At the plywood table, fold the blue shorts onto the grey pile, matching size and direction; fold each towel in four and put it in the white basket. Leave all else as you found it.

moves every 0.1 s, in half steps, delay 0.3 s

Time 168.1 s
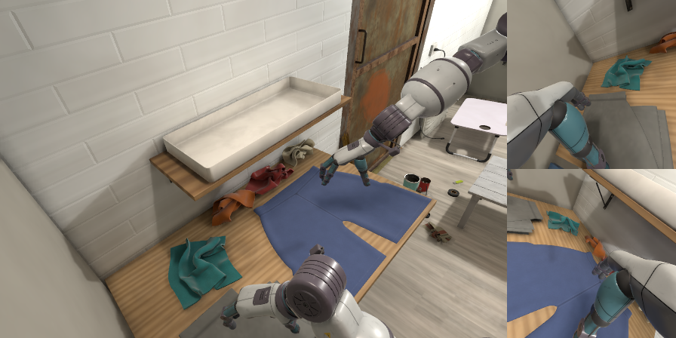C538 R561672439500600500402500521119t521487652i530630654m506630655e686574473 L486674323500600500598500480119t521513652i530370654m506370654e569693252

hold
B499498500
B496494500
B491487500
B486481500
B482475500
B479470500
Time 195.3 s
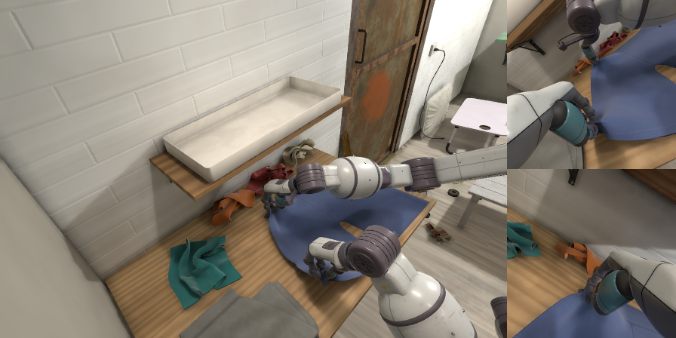C538 R496698437486599504432487572000t524553650i534569654m506568653e630679445 L530689362495600495569500427000t523449651i532429654m506432653e612699275

R516472516501500508500 L526448525496500504500
R520476516499500508500m500492496 L529452529496500502500
R520474516499498508500 L531452529496500502500
R520474520499498508500 L533454532496500504500
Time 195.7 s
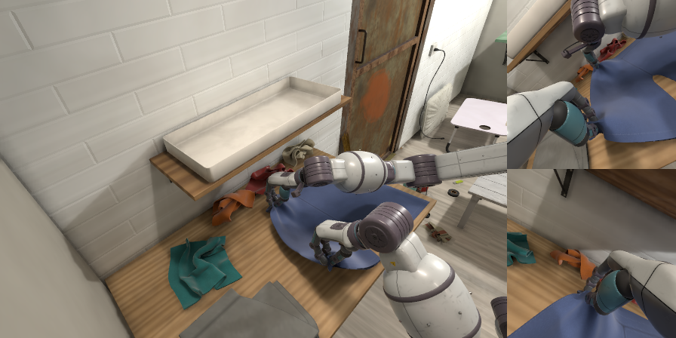C538 R499692439479598504432483571000t524553651i534569655m506568653e633680450 L535678366492599492568500427000t523449651i532429655m506432653e607695279

R522476520499498508500t501525488 L535454534496500504500
R524478521499500508500 L538458536496500504500e473466511
R524480523499500508500 L538460536496500504500e469460505
R524480523499498508500 L538462536e476466518
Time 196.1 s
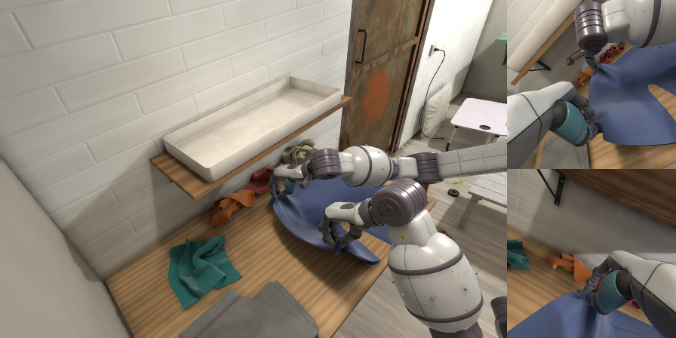C538 R503687443473596503433479571000t524553651i534569655m505568653e638681455 L541668372489599489569500427000t523449651i532429655m507432653e603691285

R526482525499498506500 L542464541498500502500e476464520
R527482527499498506500 L544466543496500504500e468448503
R527484527499498506500 L544470543496500504500e461434492
R528484525497498506500 L546472543498500502500e461428492
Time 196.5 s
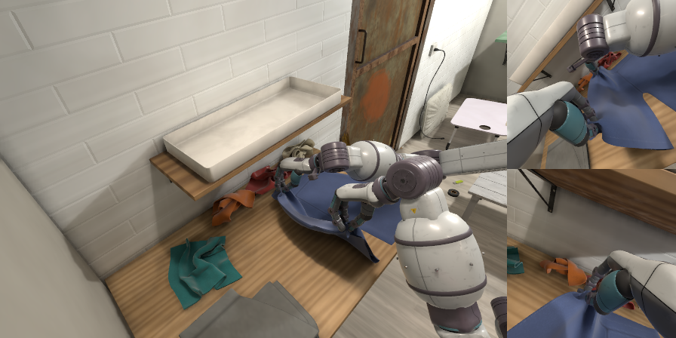C538 R508682448468595503434475570000t524553651i534569655m505568653e644683461 L549660379487598487569499427000t523449651i532429655m507432653e598684288

R530488525497498506500 L546474543498500502500e462426496
R529490527497498506500 L548478545498502504500e464424502
R531490529497498506500 L550480545498502502500e467422507
R531492529495498506500 L549484547498500502500e469420511
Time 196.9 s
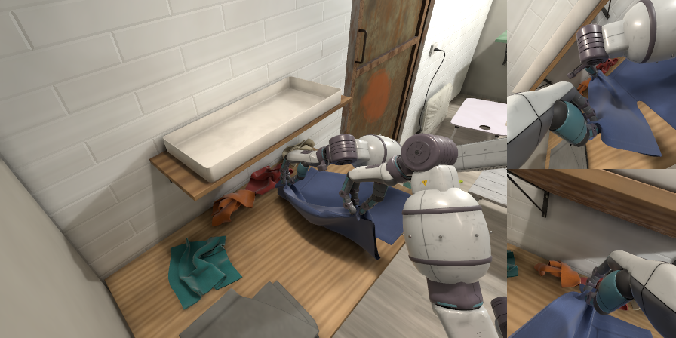C538 R513679453463593501434473570000t524553651i534569655m505567653e650684467 L558654389484597484569499427000t523449651i532429655m507432653e591671288

R531492529495500506500 L549484547498500502500e472416517
R529496527496498504500 L551490548498500502500e476418522
R529494531498498504500 L551490548498500502500e479414526
R531498531496498504500 L551496548498500504500e483412528
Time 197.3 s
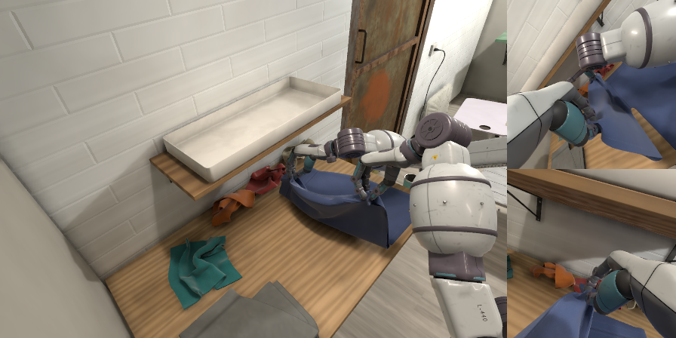C538 R519677459459591499434471570000t524553651i534569655m505567653e658685472 L568650398481596481569499427000t523449651i532429655m507432653e583655289

R531500529495498506500 L551498550496502504500e487412533
R531502529496498504500 L551500550e492414539
R531504529496498504500 L551502548498500502500e496414542
R531504531494498503500 L551506548498500504500e499412544
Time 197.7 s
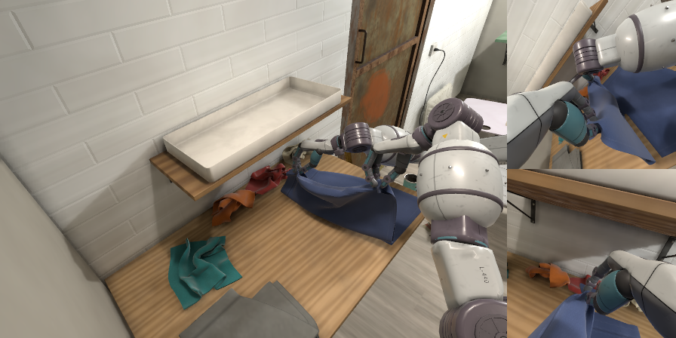C538 R525676465457590496434471570000t524553651i534569655m505567653e666685477 L578649408477595478569500427000t523449651i532429655m507432653e579637295

R531506529494498503500 L551510548e505414549
R529506529494498503500 L549514547498500502500e509426551
R529510529494498501500 L548516545496500502500e512458560
R529512527494498501500 L548520545496500504500e513488566
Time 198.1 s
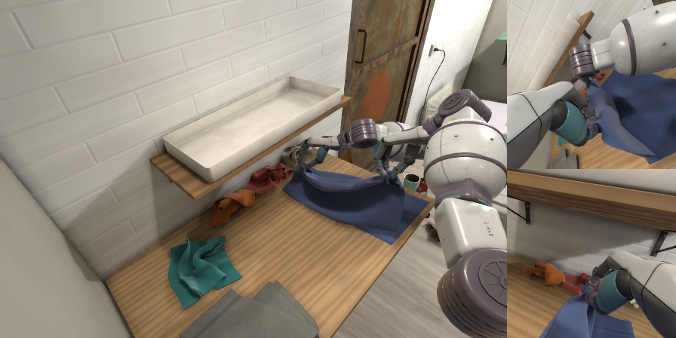C538 R532677471454589492434472570000t524553651i534569655m505567653e675686482 L589650418475594476569500427000t523449651i532429655m507432653e578618304

R525512527494500501500 L544522541e516486562
R516508516496500502500 L530512525e510482535
L511502509500502502500
L500500498
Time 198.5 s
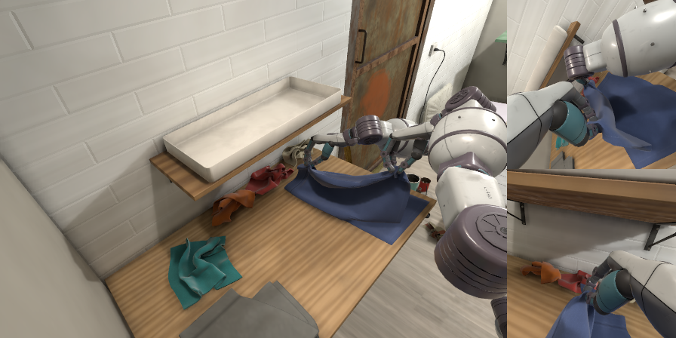C538 R538679477453587487434474570000t524553651i534569655m505567653e686686487 L600655428473592473569499427000t523449651i532429655m507432653e581607320

hold
hold
R500500502
R502498502
